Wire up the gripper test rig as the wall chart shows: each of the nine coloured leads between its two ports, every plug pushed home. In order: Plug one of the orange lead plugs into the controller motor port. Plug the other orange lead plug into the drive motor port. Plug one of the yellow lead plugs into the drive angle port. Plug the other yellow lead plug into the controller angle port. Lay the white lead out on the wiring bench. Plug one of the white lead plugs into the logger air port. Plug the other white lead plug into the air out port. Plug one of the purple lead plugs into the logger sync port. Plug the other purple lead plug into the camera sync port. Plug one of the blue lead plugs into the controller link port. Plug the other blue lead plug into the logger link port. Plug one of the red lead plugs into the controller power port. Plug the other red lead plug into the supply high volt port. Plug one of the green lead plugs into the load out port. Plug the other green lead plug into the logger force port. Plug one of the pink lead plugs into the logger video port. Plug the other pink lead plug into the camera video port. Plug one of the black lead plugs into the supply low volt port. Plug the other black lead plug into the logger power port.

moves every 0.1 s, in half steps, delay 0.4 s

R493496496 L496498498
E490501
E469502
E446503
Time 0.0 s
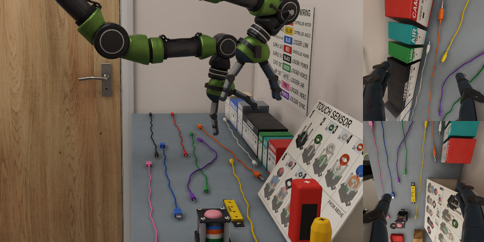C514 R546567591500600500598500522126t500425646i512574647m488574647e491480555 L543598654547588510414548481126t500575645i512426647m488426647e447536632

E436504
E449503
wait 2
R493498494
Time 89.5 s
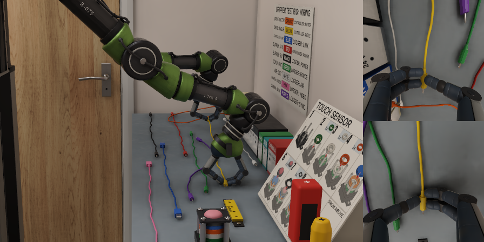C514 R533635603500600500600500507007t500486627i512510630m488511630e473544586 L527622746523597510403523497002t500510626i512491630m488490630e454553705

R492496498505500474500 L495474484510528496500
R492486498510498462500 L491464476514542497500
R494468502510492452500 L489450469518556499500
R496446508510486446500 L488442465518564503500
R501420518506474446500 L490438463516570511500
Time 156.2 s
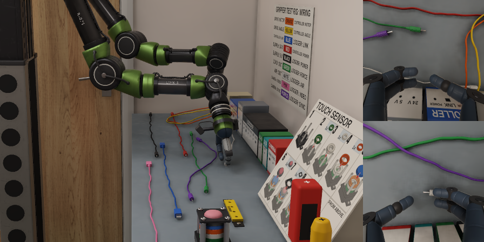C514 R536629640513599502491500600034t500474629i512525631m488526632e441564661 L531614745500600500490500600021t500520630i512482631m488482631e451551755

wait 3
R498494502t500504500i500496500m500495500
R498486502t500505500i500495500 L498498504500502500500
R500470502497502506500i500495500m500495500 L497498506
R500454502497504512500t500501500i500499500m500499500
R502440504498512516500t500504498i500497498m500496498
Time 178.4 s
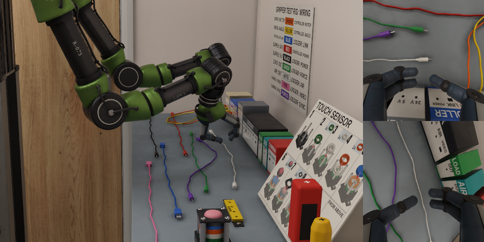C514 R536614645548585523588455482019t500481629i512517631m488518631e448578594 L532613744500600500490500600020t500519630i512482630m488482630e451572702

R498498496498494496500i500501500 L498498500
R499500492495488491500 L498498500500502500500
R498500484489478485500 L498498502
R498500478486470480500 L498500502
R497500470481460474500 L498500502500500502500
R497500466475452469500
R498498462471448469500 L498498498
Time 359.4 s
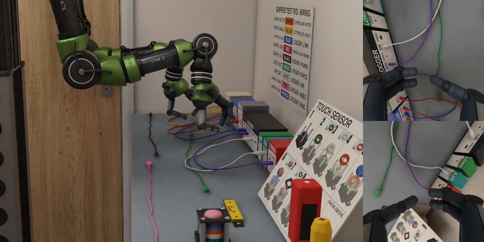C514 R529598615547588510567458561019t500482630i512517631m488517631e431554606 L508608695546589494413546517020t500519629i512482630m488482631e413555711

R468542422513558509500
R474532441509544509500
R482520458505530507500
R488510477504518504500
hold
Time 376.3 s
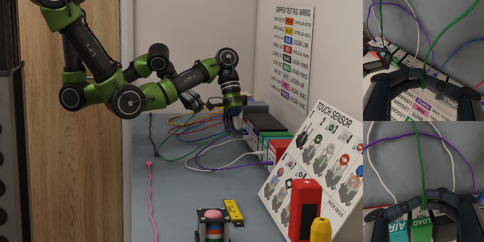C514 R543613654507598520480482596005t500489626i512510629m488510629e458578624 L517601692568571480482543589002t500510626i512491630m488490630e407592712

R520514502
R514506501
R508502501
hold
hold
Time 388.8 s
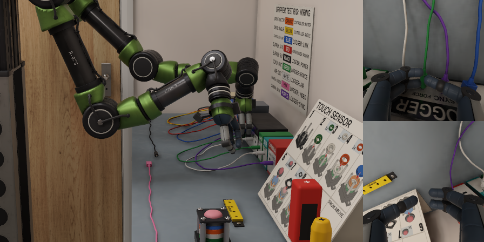C514 R537606592531595502524490597019t500481629i512518631m488518631e445587605 L554623689502599483495517598002t500510626i512491630m488490630e469563699

hold
hold
hold
L504496502
L496496502
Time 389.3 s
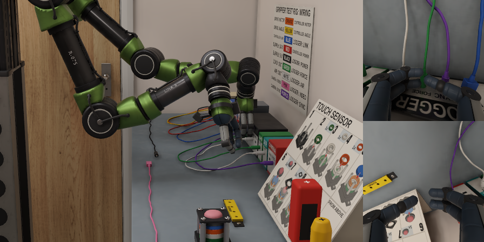C514 R537606592531595502524490597019t500481629i512518631m488518631e445587605 L555623689502598482494518598002t500509626i512491630m488490630e471561699

L492498501
L490498501
hold
hold
hold
hold
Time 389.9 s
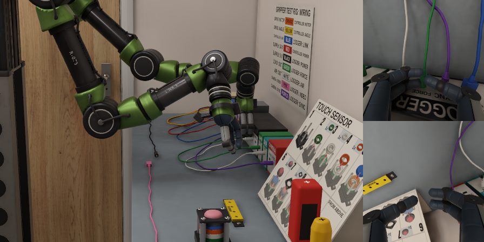C514 R537606592530595502524490597019t500481629i512518631m488518631e445587605 L555623689503598482494518598002t500510626i512491630m488490630e470562699

hold
Rt500497500i500503500m500503500 L492494501t500495497i500504497m500505497
L488488501t500500499i500501500m500501500
L478476500t500502500i500498500m500498500
L466466499500500498500t500503500i500497500m500497500
L454460495503498494500t500505501i500493500m500495500
L442460494507498491500t500504502
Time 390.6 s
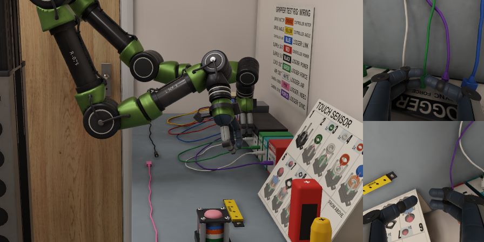C514 R537606592530595502524490597022t500480629i512519631m488519631e445587605 L555622689503598482494518598002t500510626i512491630m488490631e469563699

L440466494513498487500t500503502
L446474495518498486500t500502502
L460484494517498488500t500502502
L476492498517498492500
L490496499
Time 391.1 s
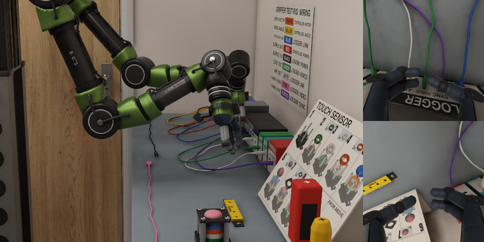C514 R537606592530595502524490597025t500478629i512520631m488520631e445587605 L547616688506599484494516599012t500514627i512486630m488485631e463569699

hold
hold
hold
hold
hold
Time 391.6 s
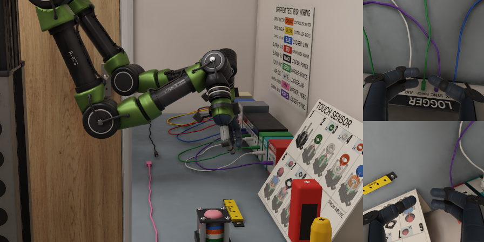C514 R537606592530595502524490597025t500478629i512521631m488520631e445587605 L542613688513599495494506600015t500516630i512485630m488485631e455575697

hold
R498496502 L498496502
R498486502e502488500 L498488502e502488500
R498472502e502474500 L498474502e502474500
R498456500e502458500 L498458500e502458498
R498444500e504448500 L496444500e502448498
R498434500e506442501 L496432500e504442498
R498432502e508440501 L498430502e504440498
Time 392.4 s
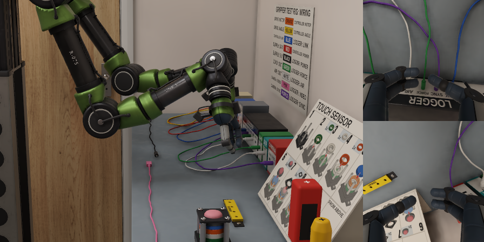C514 R537605592530595502524490597025t500478629i512521631m488520631e445587605 L542613688513599496494505600015t500516630i512485630m488485631e455575697

R498436502e506442501 L498434502e504440498
R498442502e504442500 L498442502e502442500
R498444502e502442500 L498444502e502442500
R498442502e502442500 L498444502e502442500
R498442502e502442500 L498444502e502442500
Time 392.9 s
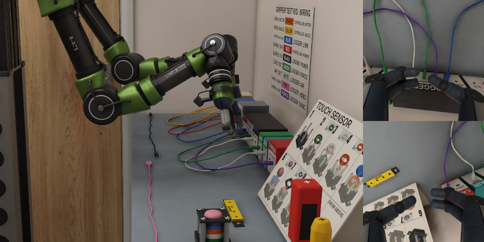C514 R537594592531595502524490597025t500478629i512521631m488520631e446577605 L542601687513599495494505600015t500516630i512485630m488485631e455565697

R498442500e502442500 L498442502e502442498
R498442500e502442500 L498444500e502442498
R498442500e502442500 L498442500e502442498
R498442502e502442500 L498442500e502442498
R498444502e502442500 L498442502e502442500
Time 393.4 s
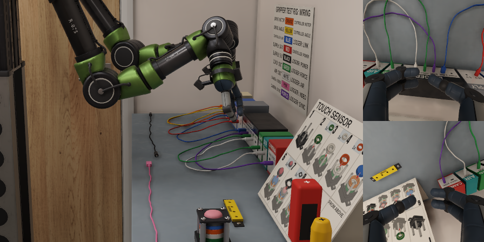C514 R537583592530595502524490597025t500478629i512521631m488520631e446566605 L542590688513599495494505600015t500516630i512485630m488485631e455554697

R498444502e502442500 L498442502e502442500
R496448502e500444500 L498448502e500442500
R496458502e498448500 L496458502e500446500
R496472502e498464500 L496474502e500462500
hold
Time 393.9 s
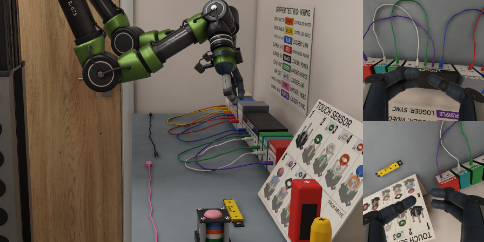C514 R537572592531595502524490597025t500478629i512521631m488520631e446555605 L542579687513599496494505600015t500516630i512485630m488485631e455543697

hold
hold
hold
B500495500
B500483500
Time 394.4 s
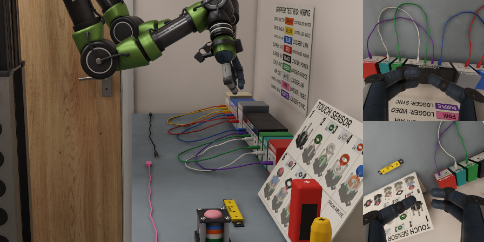C514 R537565592530595502524490597025t500478629i512521631m488520631e445546605 L542572688513599496494505600015t500516630i512485630m488485631e454534697

B500468501
R499502488 B501457501
B501451500
B501452500
B500458501
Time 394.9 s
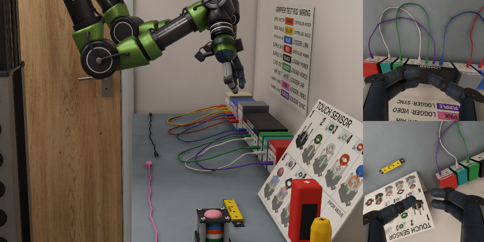C514 R537565590531595501524491597025t500478629i512521631m488520631e445546602 L542572685513599495494506600015t500517630i512485630m488485631e455534694

B500470501
B500485500
hold
hold
hold
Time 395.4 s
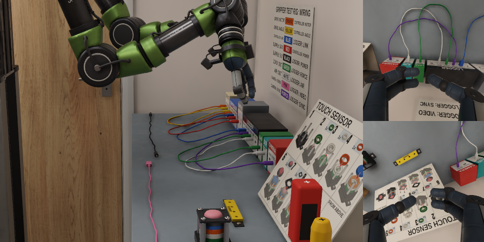C514 R541566561530595503524490597025t500478629i512521631m488520631e448546576 L545572657513599496493504600015t500517630i512485630m488485631e457534668

hold
hold
hold
hold
hold
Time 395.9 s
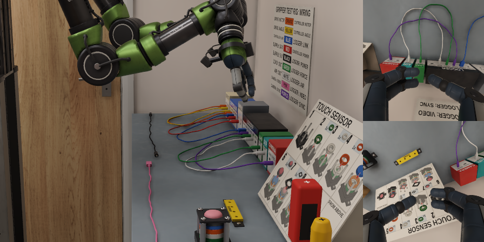C514 R540565565531595501524491597025t500478629i512521631m488520631e449546575 L545572660513599495493506600015t500517630i512485630m488485631e457534668

hold
hold
hold
hold
L498498498
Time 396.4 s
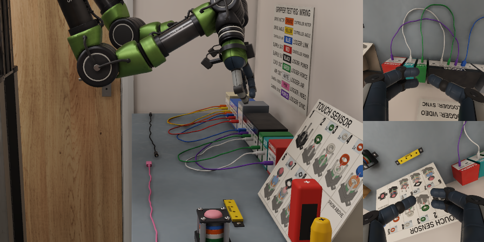C514 R540565562530595502524490597025t500478629i512521631m488520631e448546575 L545572657513599496493505600015t500517630i512485630m488485631e458534667

R494500497500502500500 L496500500500500498500
R487506489502506498500 L490502501497496494500
R476518475504514498500 L482506500493492487500
R459534452506524497500 L468514497488482477500
R441550428510536497500 L450524493481474470500
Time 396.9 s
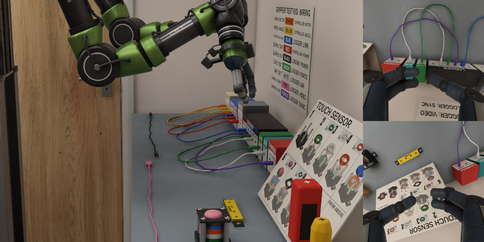C514 R540565563530595502524490597025t500478629i512521631m488520631e448546575 L545572658513599496493505600015t500517630i512485630m488485631e458534667

R425566406512546497500 L433536489475464465500
R415576391512554499500 L419544486471454467500
R409580384512558501500 L407550482467448472500
R408584382512562503500 L401554482464444478500
R410584382512562505500 L397558481463442486500
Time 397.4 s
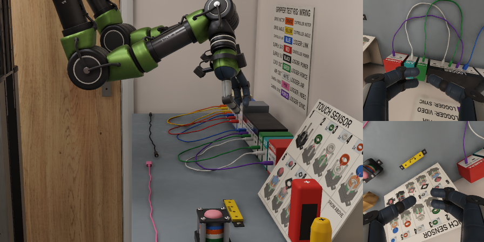C514 R534571554532595502537486592025t500478629i512521631m488520631e443547573 L541575657526596491485514598015t500517630i512485630m488485631e450539669

R410584382509562509500 L395560481462442494500
R410582382507562511500 L394562479462442500500
R408584382507562513500 L394562479461442506500
R408584382507564515500 L394562479463440512500
R409582384508562517500 L394560477464440518500
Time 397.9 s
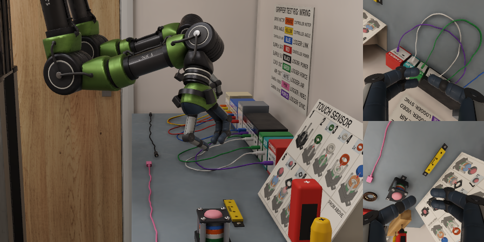C514 R515589529530595497573479565025t500478629i512521631m488520631e431550568 L521587652548586483453541578015t500517630i512485630m488485631e423550677

R417576393506558517500 L394560477467440523500
R427564404507552515500 L394560477471440529500
R443548428503540512500 L396560477476440534500
R461532452501528508500 L400558480480442536500
R479518474 L408554480484446535500
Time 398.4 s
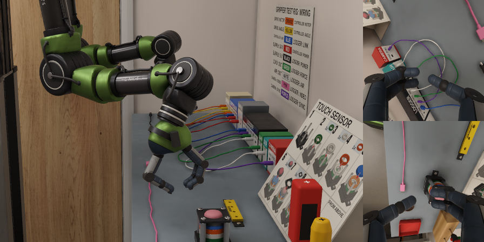C514 R497606505518598492595485527025t500478629i512521631m488520631e432549562 L500599648549585482424552540015t500517630i512485630m488485631e406551683

L419544486487454531500
R494500497 L437534489489464525500
L456522493494476519500
L476512496497486512500
hold
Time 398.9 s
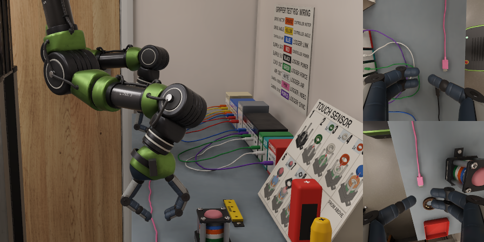C514 R489614495511599491599490508025t500478629i512521631m488520631e435548557 L481610643535593487406535500015t500517630i512485630m488485631e399551686

hold
L496500502
hold
hold
hold
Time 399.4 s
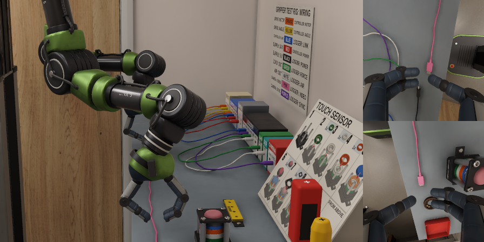C514 R489614494511599491599490508025t500478629i512521631m488520631e435548557 L475613642528595488404527489015t500517630i512485630m488485631e398551687

R499516506504500502500t500498500i500501500m500502500 L500516500501500506500t500502500i500498500m500498500
R499536508507500507500 L502538498505500513500t500509500i500491500m500491500
R501566510513498513500t500499500m500501500 L505566494510500523500t500508500
R503584512514498518500 L505586492513500531500
R501582512512498515500 L503584492514500536500
R499568510 L503568494515500534500
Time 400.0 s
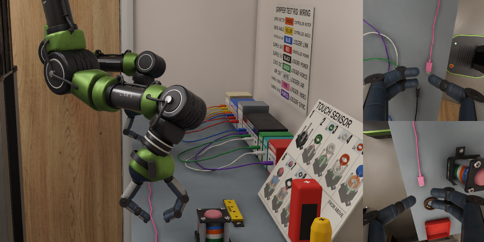C514 R489615495510599492599491508027t500478629i512521631m488521631e435548557 L475615642527596488404526489017t500518630i512484630m488484631e398551686

R497546506504498504500 L500546498511500525500
R496528504 L498528500508500519500
hold
R496504504500500500500
hold
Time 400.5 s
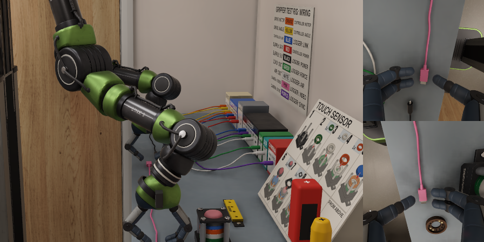C514 R490630497501600500600499509028t500477629i512521631m488522631e443545551 L476630641506600497401506490032t500525630i512476630m488476631e412551680

L500500502
hold
hold
hold
R498510502t500504500i500495500m500495500 L500510500t500495500i500504500m500504500
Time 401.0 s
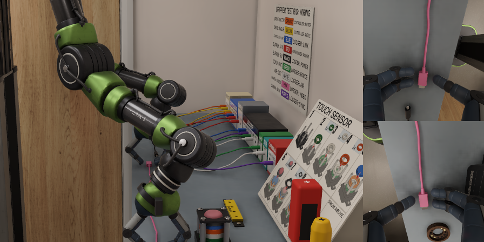C514 R489633497500600500600500509028t500477629i512521631m488522631e445544549 L476632641500600500400500491032t500525630i512476630m488476631e418550677

R500520502t500505500 L500522500i500505500m500505500
R500520502i500495500m500495500 L502522500t500495500m500505500
Rt500505501i500495500m500495500 Lt500495500i500505500m500505500
Rt500503501i500495500m500495500 Lt500496501i500505500m500505500
Rt500503501i500495500m500495500 Li500505500m500505500
Rt500498501i500495500m500500499 Lt500497501i500505500m500505500
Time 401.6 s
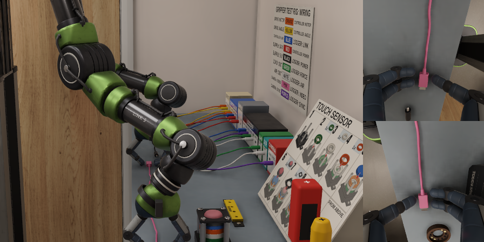C514 R489634497500600500600500509022t500480629i512518631m488519631e446543549 L476634641500600500400500491026t500521630i512478630m488478631e419550677

Rt500501500i500499499m500498499 Lt500499501i500505500m500502500
Rt500506498i500497498m500496498 Lt500502501i500505500m500499500
Rt500510496i500495497m500493497 Lt500503502i500504501
Rt500510496i500494497m500493497 Lt500500501i500501500m500501500
Rm500493497 Lt500495499i500502499m500505499
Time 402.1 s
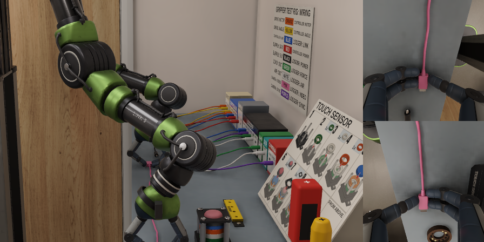C514 R489634497500600500600500509013t500484628i512513631m488514631e446543548 L476634641500600499400500491014t500516628i512485630m488485630e420550676

Ri500493497m500492497 Lt500491496i500505497m500508497
R500504502 L498506502500500496500t500491496i500506497
R500498502 L498500502499500494500i500506497m500507497
R500490502 L496492502495500487500
R499476506500496500500 L496482500490502481500
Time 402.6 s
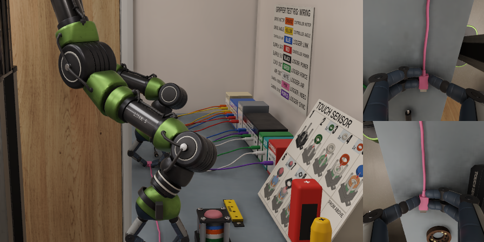C514 R489635497500600500600500509010t500486627i512512629m488513629e446543548 L476635641500600499400500491012t500516627i512489630m488486630e420550676

R503450512500488500500 L498464498487508474500
R504424523500476500500t500505498i500496498m500494498 L501444492487516469500
R508396535498462498500 L507422487488526465500
R515376550496450496500t500507497i500495498m500493497 L514406479490536463500
R523370571493444491500t500508496i500494497m500492496 L521394476492544461500
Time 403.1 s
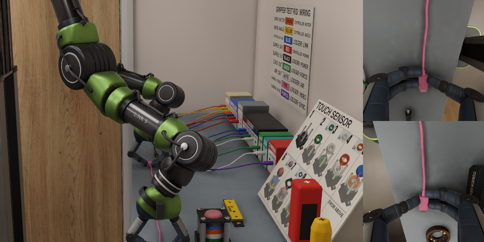C514 R490634497500600500600500510009t500486627i512511630m488513630e446543549 L477634640505600498401505491009t500514627i512489629m488486630e416551678

R529376591490444485500t500509495i500493496 L529390477494550459500
R532392616486448478500 L541394492500550458500
R536406634487452472500 L551400509504552458500
R539418649489456469500 L565410531512552459500
R542426657491458469500 L579416548520552462500
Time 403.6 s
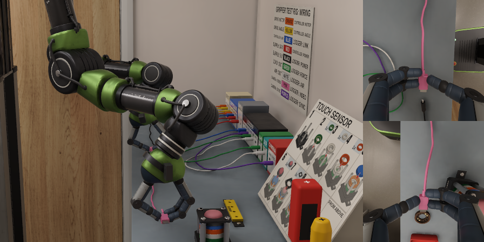C514 R493614504503600498594498534009t500486628i512511630m488513631e437548559 L479619637527595486404528507009t500514627i512489629m488486630e405551683

R544430659495460469500 L590418562528552467500
R544432659497460470500 L597418568535552471500
R546432660501460468500 L601418571540554478500
R546432660503458468500 L603418571544554482500
R544432659505458470500 L601418571545552491500
